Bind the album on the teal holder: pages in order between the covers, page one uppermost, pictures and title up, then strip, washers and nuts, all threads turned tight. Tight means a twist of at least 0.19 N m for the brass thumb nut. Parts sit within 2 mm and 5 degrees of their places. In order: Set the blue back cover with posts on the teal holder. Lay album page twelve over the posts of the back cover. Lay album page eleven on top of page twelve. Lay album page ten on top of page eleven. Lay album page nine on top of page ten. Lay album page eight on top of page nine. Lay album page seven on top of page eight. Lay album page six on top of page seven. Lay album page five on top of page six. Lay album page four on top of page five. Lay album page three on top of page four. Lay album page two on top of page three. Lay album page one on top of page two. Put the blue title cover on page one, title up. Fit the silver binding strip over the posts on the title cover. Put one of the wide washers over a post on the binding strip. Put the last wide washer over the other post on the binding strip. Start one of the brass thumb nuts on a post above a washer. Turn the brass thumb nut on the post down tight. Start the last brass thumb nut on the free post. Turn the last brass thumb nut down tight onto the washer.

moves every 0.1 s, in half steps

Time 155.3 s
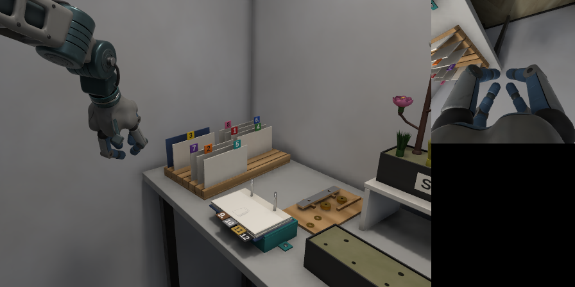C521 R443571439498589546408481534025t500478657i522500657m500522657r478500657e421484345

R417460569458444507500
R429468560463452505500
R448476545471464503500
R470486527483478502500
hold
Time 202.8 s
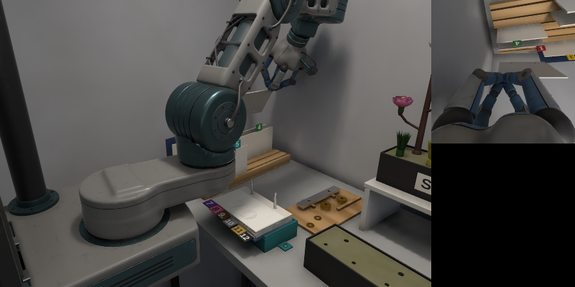C521 R546551507471584546408462512003t500490656i511500656m500511656r489500657e529492424

Rt501522486m502471479 B496500500
Rt501522486m502471479 B488500500
Rt501522486m502471479 B478500500
Rt501522486m502471479 B470500500
Rt501522486m502471479 B462500500
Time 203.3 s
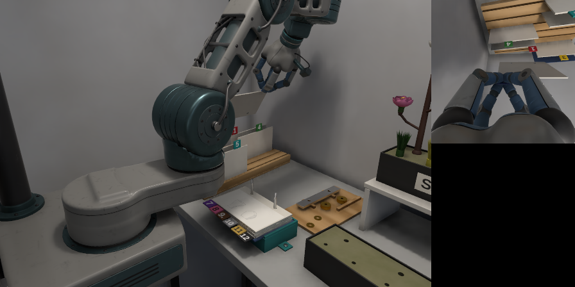C521 R539551502471584546408462512003t500490656i511500656m500511656r489500657e522492419

Rt501522486m502471479 B455500500
Rt501522485m502471479 B449500500
Rt501522485m502471479 B443500500
Rt501522485m502471479 B439500500
Rt501522486m502471479 B436500500
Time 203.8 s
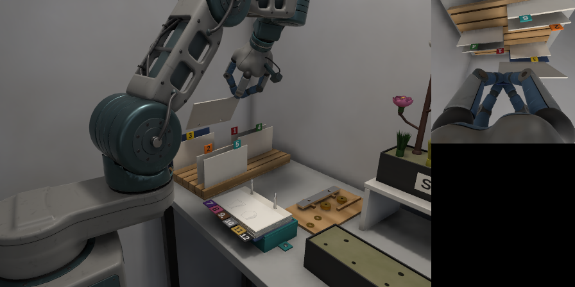C521 R515551484471584546408462512003t500490656i511500656m500511656r489500657e499492401

Rt501522486m503471479r533501475 B433500500
Rt501522486m503471479 B432500499
Rt501522485m503471479 B432500499
Rt501522485m503471479 B433500500
Rt501522485i471501479m503471479 B435500500
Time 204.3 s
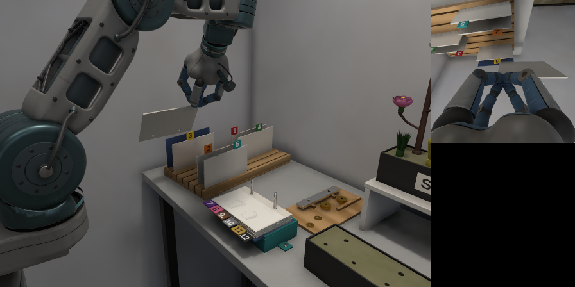C521 R485551461471584546408462512003t500490656i511500656m500511656r489500657e469492378

Rt501522485i471501479m503471479r533501475 B439500500
Rt501522485i471501479m503471479r533501475 B444500500
Rt501522485i471501479m503471479r533501475 B449500500
Rt501522485i471501479m503471479r533501475 B456500500
Rt501522485i471501479m503471479r533501475 B463500500
